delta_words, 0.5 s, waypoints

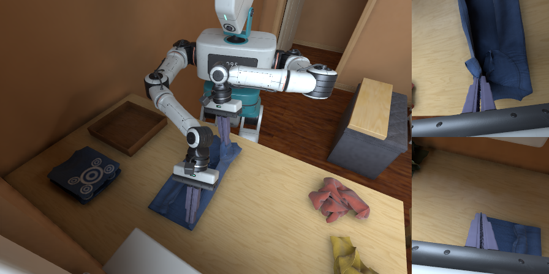R -47 642 284, -12 84 -53, -93 9 35, 3. L 73 583 559, 11 96 -24, -81 23 54, 4. Base. Camera 690, 0 71 70, 100 0 0

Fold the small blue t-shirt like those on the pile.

R left 10 down 7 away 5 tipright 2 close 2 L left 34 down 31 away 20 tipnear 2 ccw 3 tipright 3 close 4 B500500500
